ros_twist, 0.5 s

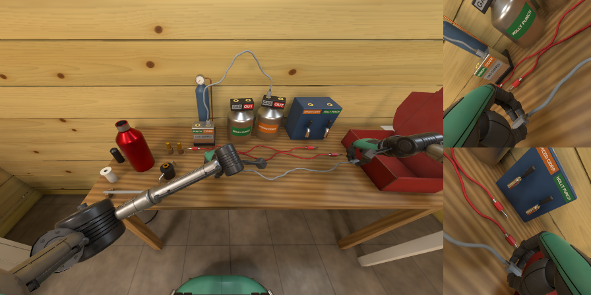R 527 -545 67, 2 -24 -97, 99 11 -1, 13, tips 15 34 124, 23 62 125, 6 61 124, -10 41 58, -21 40 53. L 468 21 66, -2 23 -97, -100 -9 -1, 13, tips 15 -34 124, 24 -62 125, 6 -62 125, -10 -41 57, -22 -42 52. Base. Head 0 38. Camera 130 0 524, 72 0 -69, 0 -100 0

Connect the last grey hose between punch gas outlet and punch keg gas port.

right_twist: {linear: {x: 0.008, y: 0.022, z: 0.022}, angular: {x: 0.09, y: -0.07, z: -0.05}}
right_gripper: {position: 0.000}
right_thumb: {thumb_x: 0.000, thumb_y: 0.000, thumb_z: 0.000}
right_index: {index_x: 0.000, index_y: 0.000, index_z: 0.000}
right_middle: {middle_x: 0.000, middle_y: 0.000, middle_z: 0.000}
right_ring: {ring_x: -0.002, ring_y: 0.003, ring_z: -0.004}
right_little: {little_x: -0.001, little_y: 0.002, little_z: -0.001}
left_twist: {linear: {x: 0.010, y: 0.006, z: 0.009}, angular: {x: -0.07, y: -0.07, z: 0.07}}
left_gripper: {position: 0.000}
left_thumb: {thumb_x: 0.000, thumb_y: 0.000, thumb_z: 0.000}
left_index: {index_x: 0.000, index_y: 0.000, index_z: 0.000}
left_middle: {middle_x: 0.000, middle_y: 0.000, middle_z: 0.000}
left_ring: {ring_x: 0.000, ring_y: 0.000, ring_z: 0.000}
left_little: {little_x: -0.001, little_y: -0.001, little_z: -0.003}
cmd_vel: {linear: {x: 0.000, y: 0.000}, angular: {z: 0.000}}
head: {pan: 0.00, tilt: 0.00}
